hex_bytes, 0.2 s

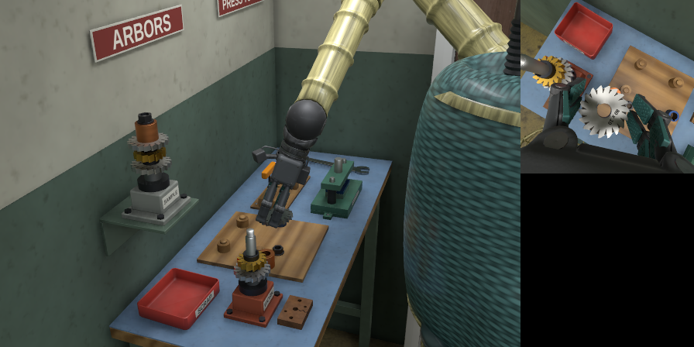R 3 599 1076, -36 93 -4, 14 9 99, 78. Camera 774, -1 42 91, 100 3 0

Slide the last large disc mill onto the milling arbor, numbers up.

8487757988887F164059F
